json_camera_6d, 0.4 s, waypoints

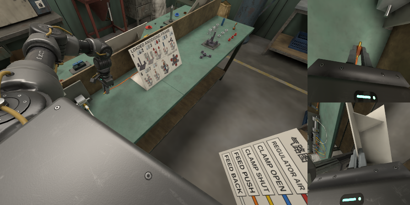R 467 273 320, -48 13 86, 86 22 45, 3. L -310 -74 859, -16 69 71, -74 -55 38, 15. Base. Head 33 55. Camera 739, 0 -57 -82
{"right": {"position": [0.467, 0.273, 0.320], "rotation": [0.133, -0.965, 0.225, 0.865, 0.224, 0.450], "gripper": 0.003}, "left": {"position": [-0.310, -0.074, 0.859], "rotation": [-0.653, 0.464, -0.598, -0.741, -0.554, 0.378], "gripper": 0.015}, "base": [0.000, 0.000, 0.000], "head": [0.574, 0.961]}

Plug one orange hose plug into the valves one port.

{"right": {"position": [0.466, 0.273, 0.319], "rotation": [0.134, -0.965, 0.224, 0.862, 0.226, 0.453], "gripper": 0.000}, "left": {"position": [-0.366, 0.002, 0.755], "rotation": [-0.662, 0.456, -0.595, -0.734, -0.554, 0.392], "gripper": 0.000}, "base": [0.000, 0.000, 0.000], "head": [0.573, 0.961]}
